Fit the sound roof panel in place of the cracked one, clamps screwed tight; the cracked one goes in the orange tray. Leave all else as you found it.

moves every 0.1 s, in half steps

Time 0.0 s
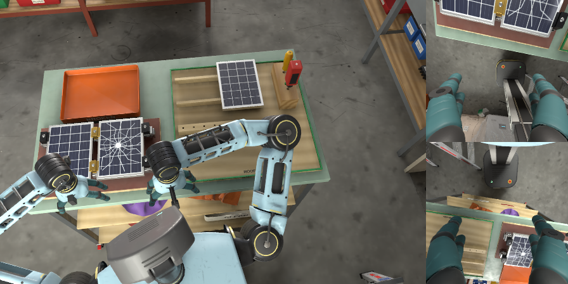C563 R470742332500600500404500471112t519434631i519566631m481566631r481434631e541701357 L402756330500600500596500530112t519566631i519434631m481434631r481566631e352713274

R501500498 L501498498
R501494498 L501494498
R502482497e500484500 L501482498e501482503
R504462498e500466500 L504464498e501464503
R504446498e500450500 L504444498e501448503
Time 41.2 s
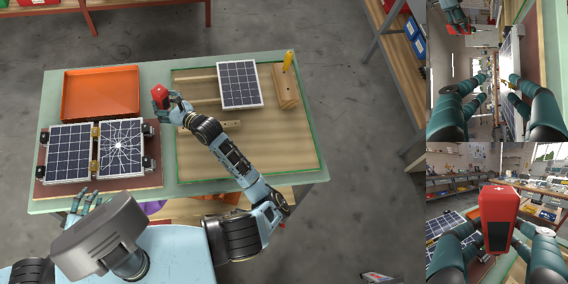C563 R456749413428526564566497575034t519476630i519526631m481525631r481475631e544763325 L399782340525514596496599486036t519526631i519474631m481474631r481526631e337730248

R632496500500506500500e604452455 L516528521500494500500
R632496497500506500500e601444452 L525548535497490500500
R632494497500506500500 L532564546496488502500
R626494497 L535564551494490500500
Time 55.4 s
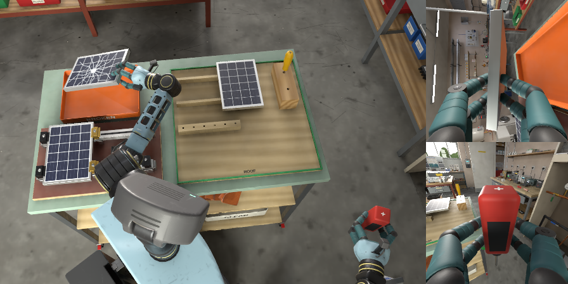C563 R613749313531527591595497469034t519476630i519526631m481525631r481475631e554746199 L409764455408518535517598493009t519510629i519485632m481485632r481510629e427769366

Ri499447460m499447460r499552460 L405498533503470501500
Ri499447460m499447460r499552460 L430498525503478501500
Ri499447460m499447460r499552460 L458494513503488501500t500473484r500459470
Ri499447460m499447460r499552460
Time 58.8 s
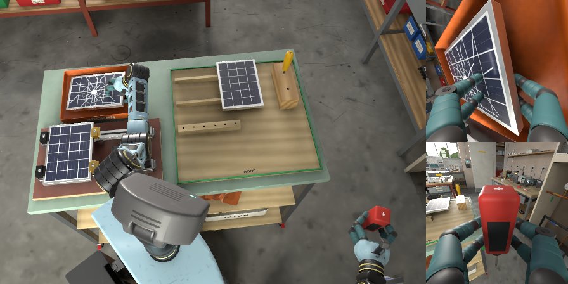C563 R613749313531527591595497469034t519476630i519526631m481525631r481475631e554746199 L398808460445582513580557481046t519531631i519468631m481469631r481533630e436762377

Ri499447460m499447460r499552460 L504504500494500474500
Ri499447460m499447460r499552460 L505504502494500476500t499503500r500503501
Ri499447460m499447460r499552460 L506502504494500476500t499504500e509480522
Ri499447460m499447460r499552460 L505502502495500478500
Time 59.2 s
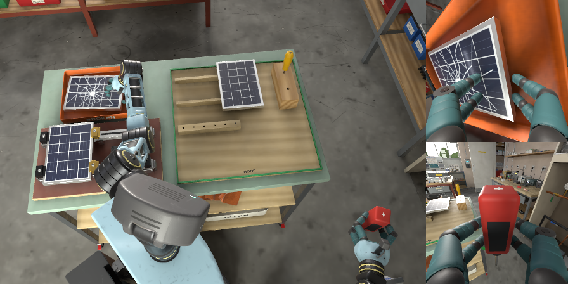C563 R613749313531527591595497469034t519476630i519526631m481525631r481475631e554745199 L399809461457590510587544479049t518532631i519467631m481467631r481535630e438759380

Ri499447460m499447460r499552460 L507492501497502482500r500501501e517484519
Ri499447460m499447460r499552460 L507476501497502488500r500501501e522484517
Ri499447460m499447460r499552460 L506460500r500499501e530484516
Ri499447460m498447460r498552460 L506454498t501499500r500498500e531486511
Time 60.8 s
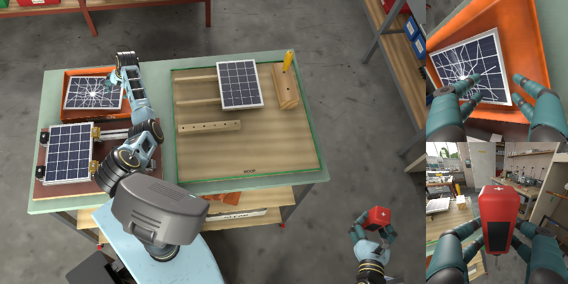C563 R613749313531527591595497469034t519476630i519526631m481525631r481475631e554746199 L402801461465593509591537479050t519533631i519467631m481467631r481534631e444756383

Ri498447460m498447460r498552460 L499498498
Ri498447460m498447460r498552460
Ri498447460m498447460r498552460
Ri498447460m498447460r498552460 L499496498501502502500t500495500i500505500m500505500r500495500
Ri498447460m498447460r498552460 L504480498501506508500
Ri498447460m498447460r498552460 L510460498505512517500t500495500i500505500m500505500r500495500
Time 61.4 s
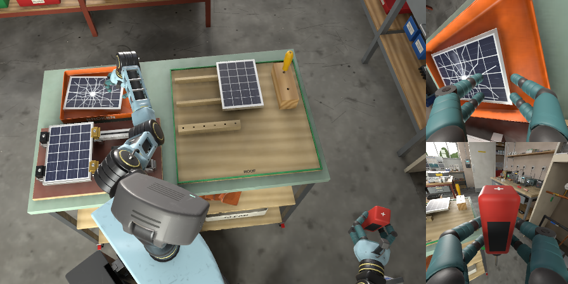C563 R613749313531527591595497469034t519476630i519526631m481525631r481475631e554746199 L402800461462592510589539477042t519529631i519470631m481470631r481530631e445756383

Ri498447460m498447460r498552460 L523438497509518527500t500495500i500505500m500505500r500495500
Ri498447460m498447460r498552460 L533424495513524531500t500499500i500501500m500501500r500498500
Ri498447460m498447460r498552460 L548420491514526533500t500491498i500514497m500514497r500486497
Ri498447460m498447460r498552460 L563424489514530533500t500499500i500502500m500502500r500497500
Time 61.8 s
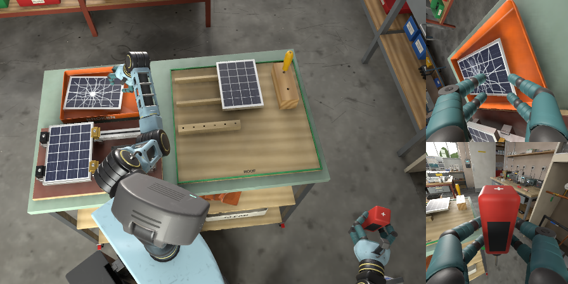C563 R613749313531527591595497469034t519476630i519526631m481525631r481475631e554746199 L406789461451585520580553470034t519525631i519475631m481475631r481526631e449761377

Ri498447460m498447460r498552460 L583436485514532529500t500491498i500513497m500513497r500487497
Ri498447460m498447460r498552460 L603450481513534525500t500503501i500496501m500496501r500504501
Ri498447460m498447460r498552460 L619468479512532519500
Ri498447460m498447460r498552460 L628482475512532514500e534526436
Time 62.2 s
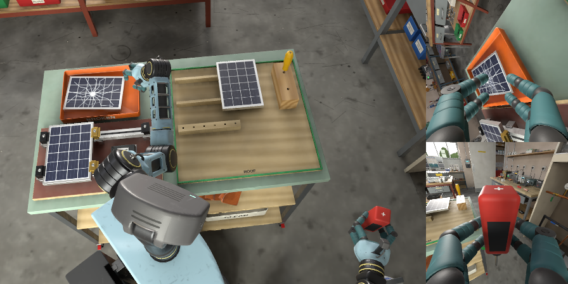C563 R613749313531527591595497469034t519476630i519526631m481525631r481475631e554746199 L422780459444575536564567462028t519523631i519479630m481478630r481522630e456766367

Ri498447460m498447460r498552460 L633490475511532511500e531522439
Ri498447460m498447460r498552460 L633494475509530507500e528518443
Ri498447460m498447460r498552460 L633496475509530507500
Ri498447460m498447460r498552460 L633498475509530507500
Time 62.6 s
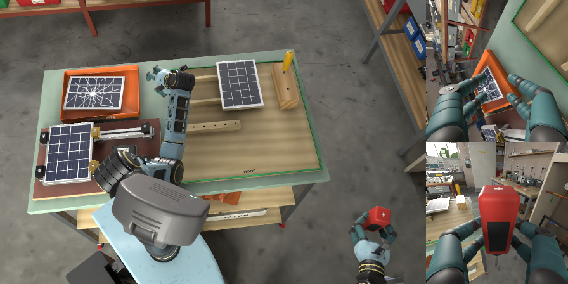C563 R613749313531527591595497469034t519476630i519526631m481525631r481475631e554746199 L447778455448568552552573455033t519525631i519475631m481475631r481525631e461770358

Ri498447460m498447460r498552460 L633498475509532507500
Ri498447460m498447460r498552460 L633496475509532505500
Ri498447460m498447460r498552460 L633496475510532504500
Ri498447460m498447460r498552460 L633496475509530505500
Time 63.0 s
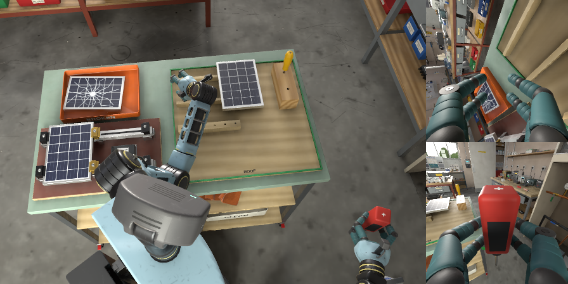C563 R613749313531527591595497469034t519476630i519526631m481525631r481475631e554746199 L470778451456563564540577451033t519525631i519475631m481475631r481525631e465771350

Ri498447460m498447460r498552460 L633498475509530507500
Ri498447460m498447460r498552460 L631496476509530507500
Ri498447460m498447460r498552460 L631496476511532506500
Ri498447460m498447460r498552460 L631496476510532504500
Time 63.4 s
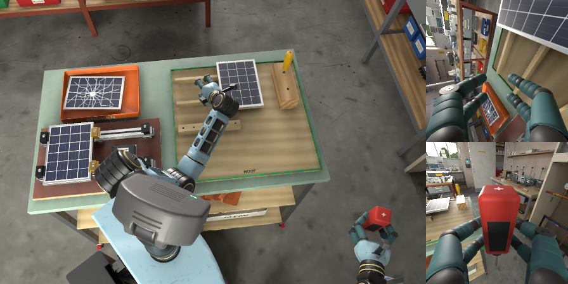C563 R613749313531527591595497469034t519476630i519526631m481525631r481475631e554746199 L492777447466557574528582450033t519525631i519475631m481475631r481525631e470770346

Ri498447460m498447460r498552460 L630496478510532504500e515490505
Ri498447460m498447460r498552460 L630496478509532507500e511490517
Ri498447460m498447460r498552460 L630496478509532507500e515486520
Ri498447460m498447460r498552460 L627502477509530507500
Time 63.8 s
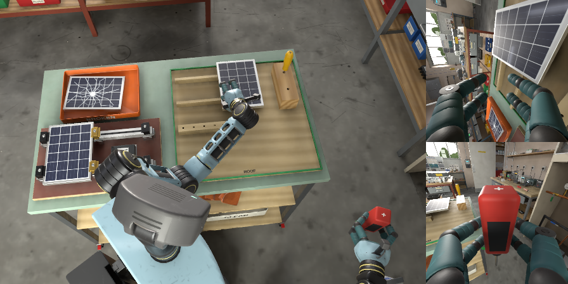C563 R613749312531527591595497469034t519476630i519526631m481525631r481475631e554746199 L512776443476552582517585451033t519525631i519475631m481475631r481525631e472768347

Ri498447460m498447460r498552460 L623518479509530505500
Ri498447460m498447460r498552460 L613540481509528505500
Ri498447460m498447460r498552460 L588566487506522504500
Ri498447460m498447460r498552460 L558584493503516501500
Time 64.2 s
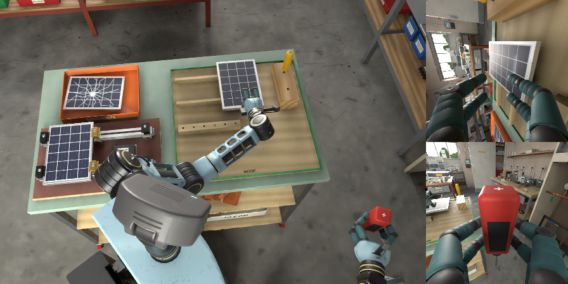C563 R613749312531527591595497469034t519476630i519526631m481525631r481475631e554745199 L534783440487547587506588454033t519525631i519475631m481475631r481525631e477764348

Ri498447460m498447460r498552460 L527578497
Ri498447460m498447460r498552460 L509560501499506498500
Ri498447460m498447460r498552460 L498534501
Ri498447460m498447460r498552460
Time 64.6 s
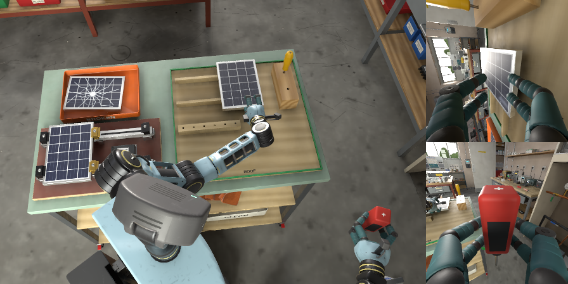C563 R613749313531527591595497469034t519476630i519526631m481525631r481475631e554745199 L536793440490547588505588454033t519525631i519475631m481475631r481525631e477764350

Ri498447460m498447460r498552460
Ri498447460m498447460r498552460 L496500500500500500500
Ri498447460m498447460r498552460
Ri498447460m498447460r498552460
Ri498447460m498447460r498552460 L496508502
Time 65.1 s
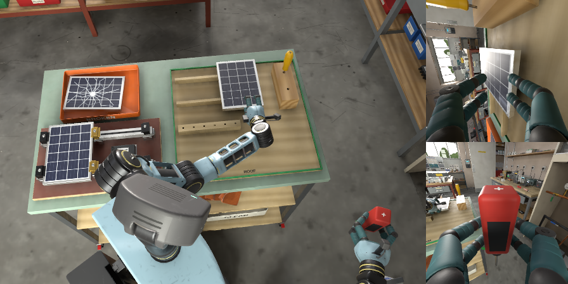C563 R613749313531527591595497469034t519476630i519526631m481525631r481475631e554745199 L536793440490547588504588453033t519525631i519475631m481475631r481525631e477764350

Ri498447460m498447460r498552460 L496522502
Ri498447460m498447460r498552460 L495538504
Ri498447460m498447460r498552460 L495548504
Ri498447460m498447460r498552460 L494550507
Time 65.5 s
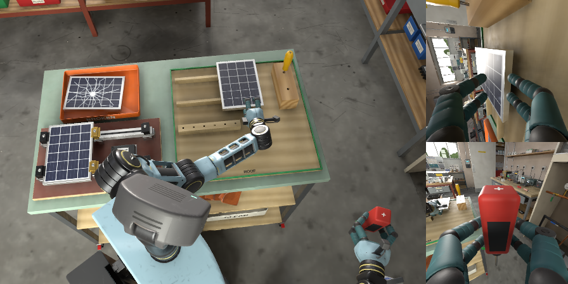C563 R613749313531527591595497469034t519476630i519526631m481525631r481475631e554745199 L536799441490547588504589454033t519525631i519475631m481475631r481525631e477764351

Ri498447460m498447460r498552460 L495548509
Ri498447460m498447460r498552460 L494536516
Ri498447460m498447460r498552460 L494522526499500498500
Ri498447460m498447460r498552460 L492510534
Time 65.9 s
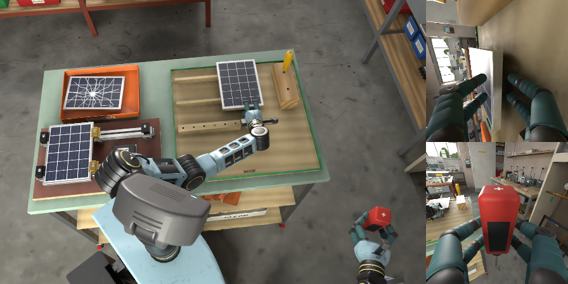C563 R613749313531527591595497469034t519476630i519526631m481525631r481475631e554745199 L536805443490546588504589454033t519525631i519475631m481475631r481525631e478762354

Ri498447460m498447460r498552460 L493502535
Ri498447460m498447460r498552460 L493498529t500495500i500504500m500504500r500496500
Ri498447460m498447460r498552460 L493498520
Ri498447460m498447460r498552460 Lt500495500i500504500m500504500
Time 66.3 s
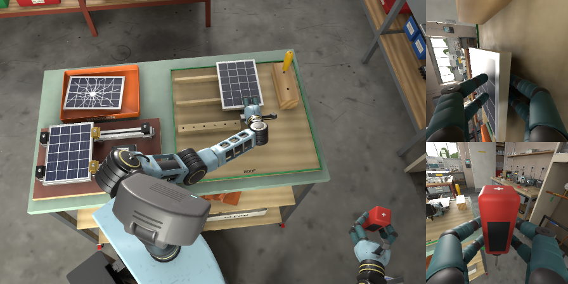C563 R613749313531527591595497469034t519476630i519526631m481525631r481475631e554745199 L535805448490547588505588454026t519521631i519478631m481478631r481522631e480759358

Ri498447460m498447460r498552460 Lt500495500i500504500m500504500r500496500
Ri498447460m498447460r498552460 Lt500495500i500504500m500504500r500496500
Ri498447460m498447460r498552460 Lt500495500i500504500m500504500
Ri498447460m498447460r498552460 Lt500495500i500499500m500505500r500496500
Ri498447460m498447460r498552460 Lt500501500i500499500m500499500r500496500
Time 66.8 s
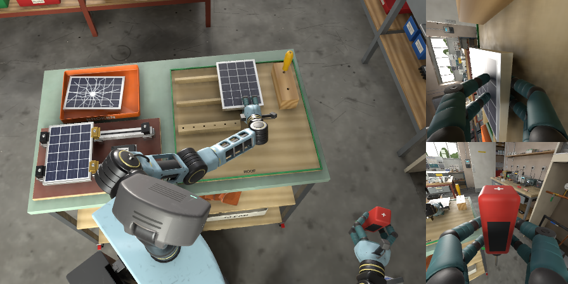C563 R613749312531527591595497469034t519476630i519526631m481525631r481475631e554745199 L535805449490547588505588454019t519516632i519480631m481481631r481517631e480759358

Ri498447460m498447460r498552460 Lt500501500
Ri498447460m498447460r498552460 Lr500496501
Ri498447460m498447460r498552460 Lt500484493i500523491m500524490r500479491
Ri498447460m498447460r498552460 Lt500470483i500542474m500543473r500461473
Ri498447460m498447460r498552460 Lt500463473i500550455m500551454r500452453
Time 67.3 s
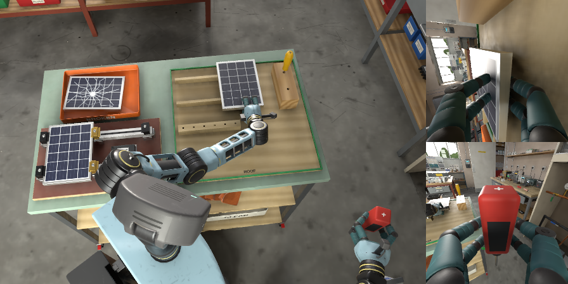C563 R613749313531527591595497469034t519476630i519526631m481525631r481475631e554745199 L535805449490546588505589454013t519513630i519483630m481484630r481513630e480759358

Ri498447460m498447460r498552460 Li500549457m500550456
Ri498447460m498447460r498552460 L496500500i500548458r500454455
Ri498447460m498447460r498552460 Lt500465475i500547459
Ri498447460m498447460r498552460
Ri498447460m498447460r498552460
Ri498447460m498447460r498552460
Ri498447460m498447460r498552460
Ri498447460m498447460r498552460
Ri498447460m498447460r498552460 L496500502497500499500
